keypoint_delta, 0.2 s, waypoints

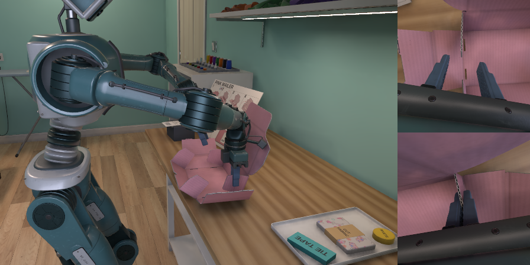R 124 479 952, 3 100 0, 20 0 -98, 2. L 28 409 1171, 35 94 2, -7 5 -100, 47. Base. Camera 530, 0 31 95, 100 -1 0

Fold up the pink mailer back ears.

R477512494533496501531496510 L495491501455510486497505499
